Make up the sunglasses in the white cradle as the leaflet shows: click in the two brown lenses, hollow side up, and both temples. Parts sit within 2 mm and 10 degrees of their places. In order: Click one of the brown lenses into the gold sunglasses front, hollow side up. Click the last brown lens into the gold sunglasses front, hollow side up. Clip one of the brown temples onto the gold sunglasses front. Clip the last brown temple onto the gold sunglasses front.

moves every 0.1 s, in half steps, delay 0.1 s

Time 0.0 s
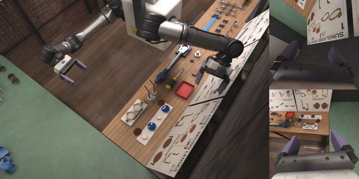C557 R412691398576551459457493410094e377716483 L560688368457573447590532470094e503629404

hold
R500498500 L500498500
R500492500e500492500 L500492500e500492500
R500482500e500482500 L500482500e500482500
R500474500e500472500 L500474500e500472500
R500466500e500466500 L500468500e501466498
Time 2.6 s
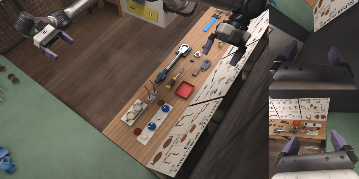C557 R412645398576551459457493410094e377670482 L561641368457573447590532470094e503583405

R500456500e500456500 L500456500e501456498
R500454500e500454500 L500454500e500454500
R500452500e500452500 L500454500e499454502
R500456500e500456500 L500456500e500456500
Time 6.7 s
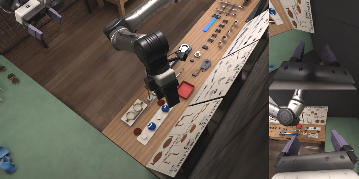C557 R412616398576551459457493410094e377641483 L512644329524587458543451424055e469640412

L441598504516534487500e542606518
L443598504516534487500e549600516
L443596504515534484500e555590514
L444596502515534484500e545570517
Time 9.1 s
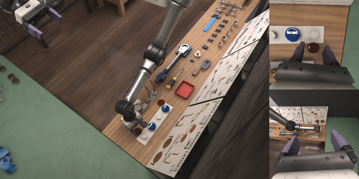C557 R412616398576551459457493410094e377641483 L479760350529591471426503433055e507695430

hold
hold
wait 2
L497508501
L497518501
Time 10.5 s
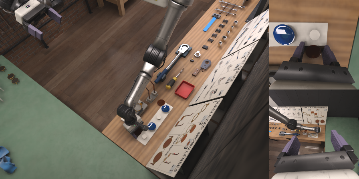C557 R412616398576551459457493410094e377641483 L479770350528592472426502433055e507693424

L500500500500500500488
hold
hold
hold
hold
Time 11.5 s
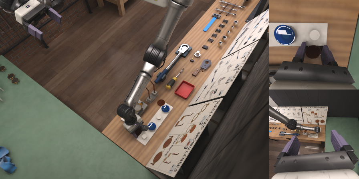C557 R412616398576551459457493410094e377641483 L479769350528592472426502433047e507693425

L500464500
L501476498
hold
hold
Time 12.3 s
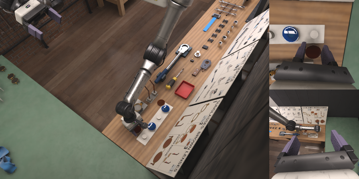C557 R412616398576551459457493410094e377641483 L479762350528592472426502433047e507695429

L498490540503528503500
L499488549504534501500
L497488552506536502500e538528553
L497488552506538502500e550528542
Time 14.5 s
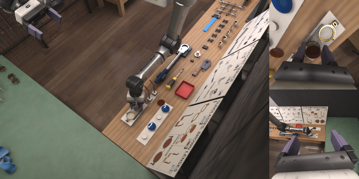C557 R412616398576551459457493410094e377641483 L477760386496597474401500513047e530708460

L501518498
L501520498
L500516500
L500508500
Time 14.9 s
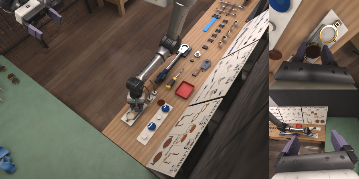C557 R412616398576551459457493410094e377641483 L477764386497597474401500513047e530708459

L500504500
L500502500500500500514
L500500500500502500506
hold
hold
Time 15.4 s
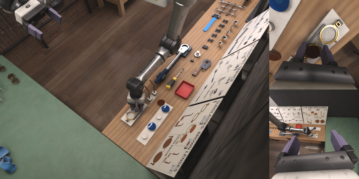C557 R412616398576551459457493410094e377641483 L477765386497597474401500513047e530708459

hold
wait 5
L500498500
L500494500497500501465
L498492499
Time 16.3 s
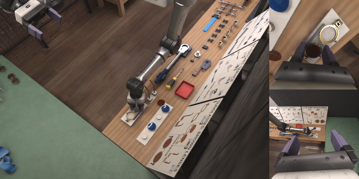C557 R412616398576551459457493410094e377641483 L477764386496597474401500514053e531708459

L498494499496500500500
L499494497494500500500
L501496498491500501500
L501498498491502501500
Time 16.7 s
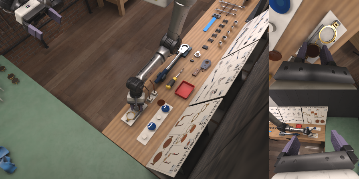C557 R412616398576551459457493410094e377641483 L476763385496596471401500514037e531708460

L501500498493502502500
L499504497496500500500
L501508498497500501500
L500512500
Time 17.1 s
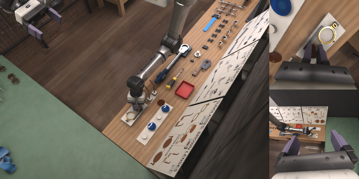C557 R412616398576551459457493410094e377641483 L477763385495594467401500514018e532708461

L500512500
L500508500
L500508500
hold
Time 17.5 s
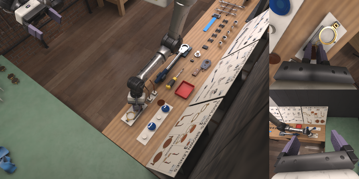C557 R412617398576551459457493410094e377641483 L477765385495594466401500515018e532708461

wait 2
L500498500
L500486500498500499537
L503458497498504499500
L507432492500508500500
L515412484500512500500
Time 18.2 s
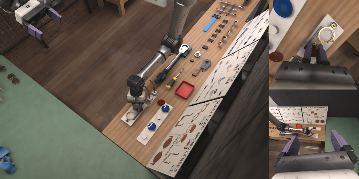C557 R412616398576551459457493410094e377641483 L477759384494594466401500516019e533708462

L520404480501518498500e526504478
L523408479501524498500e531504469
L524420481501526498500e532502465
L524444492501530498500e537500471
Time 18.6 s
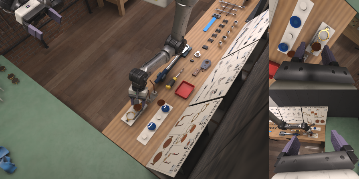C557 R412616398576551459457493410094e377641483 L481740381490594467405500530054e537709458

L524468498501534496500e543500478
L526488505501538496500
L524498509501540496500
L524502511499540497500
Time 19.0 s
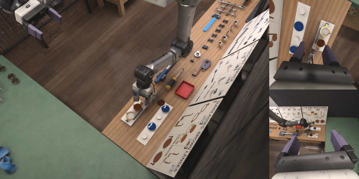C557 R412616398576551459457493410094e377641483 L486734381484594471415502553055e546709453

L524502511499540497500
L524502509501540498500
L526502510501540496500
L526502512501538496500
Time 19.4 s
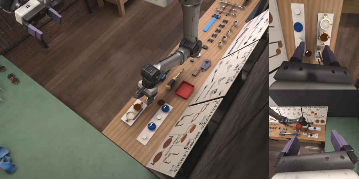C557 R412616398576551459457493410094e377641483 L491734383479595476434504575055e557708450

L524502511501538496500
L524502511501540498500
L526502510501540498500
L526502512501540496500
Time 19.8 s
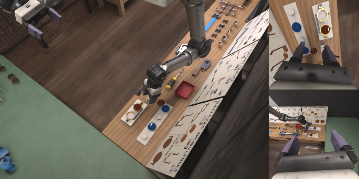C557 R412616398576551459457493410094e377641483 L496735385475595483458505590055e568706446

L526502512501538496500
L526500512501538498500
L526502510501540498500
L526502510501540496500e537482480
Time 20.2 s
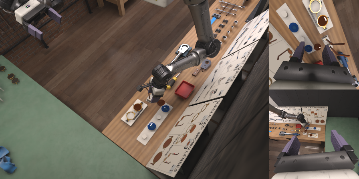C557 R412616398576551459457493410094e377641483 L502735388473596491485505599055e578702441

L526504510501540496500
L525508514501538498500
L524518515501536498500
L518542522501534498500
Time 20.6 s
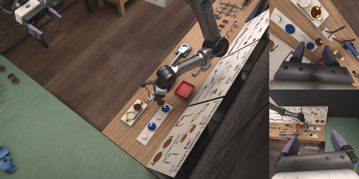C557 R412616398576551459457493410094e377641483 L507736390474596499513505599055e586698437

L511566528501532498500
L507584533501526498500
L506588530501522498500
L504574525501516498500e491510518
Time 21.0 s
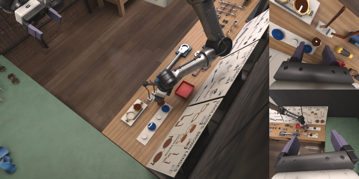C557 R412616398576551459457493410094e377641483 L509750396476597505534504594055e589696437

L502552518501510498500
L502530511
L500514504
hold
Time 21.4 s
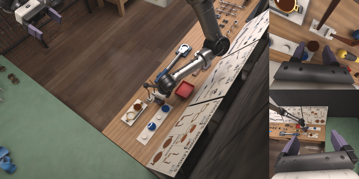C557 R412616398576551459457493410094e377641483 L510760399477597507540503592055e587698439

hold
hold
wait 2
L501512498499500504500
L501526498498500506500
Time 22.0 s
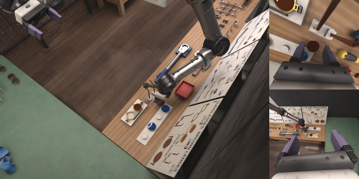C557 R412616398576551459457493410094e377641483 L510761399477597507540503592055e587698440

L502540501499500508500
L500544500499500508500
L500534500
L500520500
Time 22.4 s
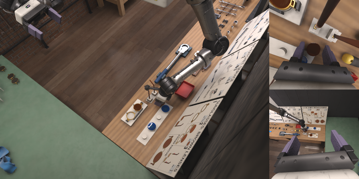C557 R412616398576551459457493410094e377641483 L510768399472596506539506592055e587698441

hold
hold
hold
L500500500500500500489
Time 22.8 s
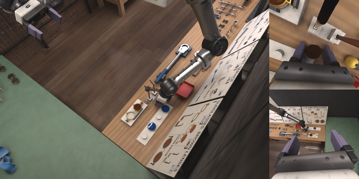C557 R412616398576551459457493410094e377641483 L510770399471596506539506592055e586699441

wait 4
L500500500500500500495
hold
hold
L500492500
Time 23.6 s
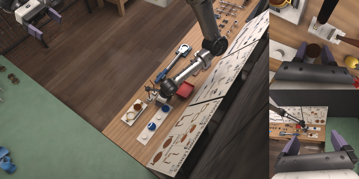C557 R412616398576551459457493410094e377641483 L510770399471596506539506592046e586699441

L500476500
L500464500
L500462500
L500472500
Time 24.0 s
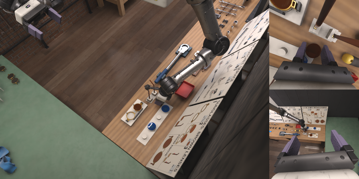C557 R412616398576551459457493410094e377641483 L510765399471596505539507592046e588698441

L500486500
L500496500
hold
hold
L493494491500498500500
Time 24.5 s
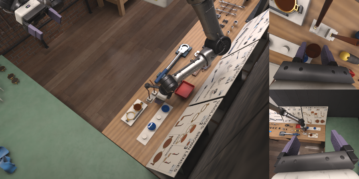C557 R412616398576551459457493410094e377641483 L510762399471596506539506592046e589697440

L481484482501494503500
L463470467503490503500e470512489
L450460456502484505500
L437452445504480506500
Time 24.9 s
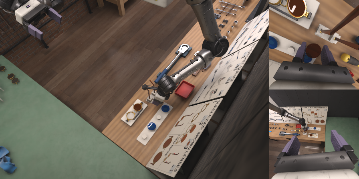C557 R412617398576551459457493410094e377641483 L505758394470595505534506594046e586698439

L431450438504478508500
L426462442504478508500
L419482453505478508500
L413508465505476508500
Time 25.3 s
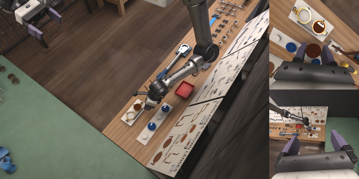C557 R412616397576551459457493410094e377641483 L490749383464593503519504598046e573701432

L408526472504476508500
L411538482504478506500
L418540484502480505500
L438532488502486505500
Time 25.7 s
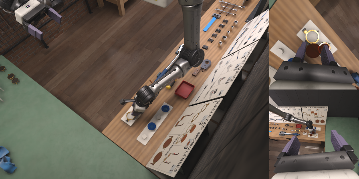C557 R412616398576551459457493410094e377641483 L472755377459591500503501600046e555704429

L456522492501490503500
L478514496
L488506498
hold
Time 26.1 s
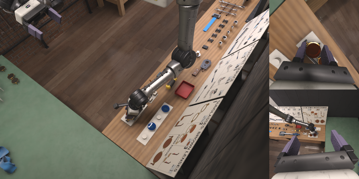C557 R412616398576551459457493410094e377641483 L464759376458591498496500600046e545704429

L500500500
hold
hold
hold
L500506500e493502506
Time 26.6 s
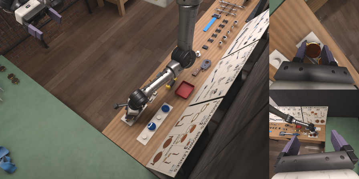C557 R412616398576551459457493410094e377641483 L464759376458591498497500600046e544704429

L500512500
L499520502
L500520500
L500516500
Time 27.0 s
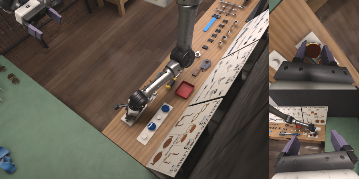C557 R412616398576551459457493410094e377641483 L463762376458591498497500600046e543704429

L500510500
hold
L500500500500500500514
L500500500500500500507
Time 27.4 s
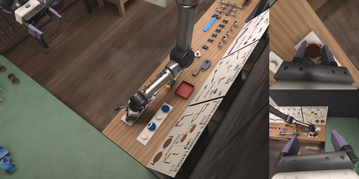C557 R412616398576551459457493410094e377641483 L464764376458591498497500600046e543704429

hold
hold
hold
hold
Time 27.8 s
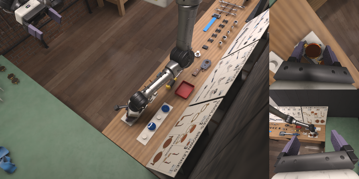C557 R412616398576551459457493410094e377641483 L464764376458591498497500600058e543704429

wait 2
L499498502
L499494502500500500465
L498494499501500498500
L498494499500500496500
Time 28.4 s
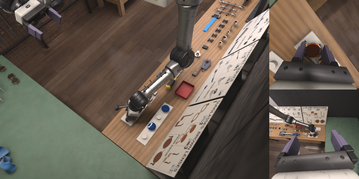C557 R412616398576551459457493410094e377641483 L463763376458591498497500600044e543704429

L496496499500500494500
L496498500500500494500
L496500500501500492500
L496500500500500494500
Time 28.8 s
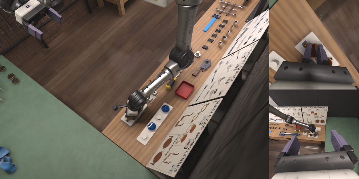C557 R412616398576551459457493410094e377641483 L463763376461592499496500600018e542704429

L496506499500500496500
L500510500500500496500
L500512500
L500512500
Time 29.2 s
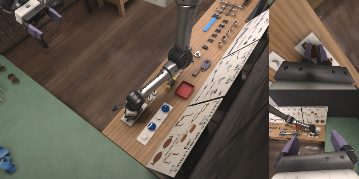C557 R412616398576551459457493410094e377641483 L462764376465594499497500600018e540704428

L500510500
L500510500
hold
hold
hold
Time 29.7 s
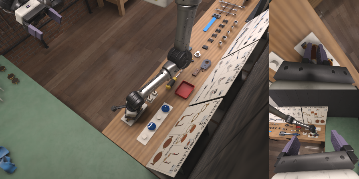C557 R412617398576551459457493410094e377641483 L462765376466594499497500600018e539703428

L500502500
L500492500
L500472500
L498452499
L499440497
L500440500
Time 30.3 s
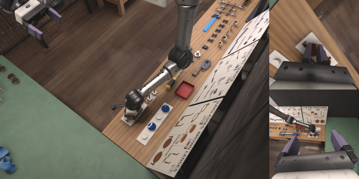C557 R412616398576551459457493410094e377641483 L462759376466594498496500600018e541704428

L500452500
L500468500
L500484500
hold
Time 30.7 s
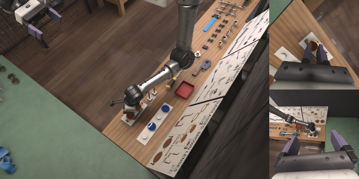C557 R412616398576551459457493410094e377641483 L462749376465594498496500600018e543703427

hold
hold
L505496504499504497510
L511490511498508495500
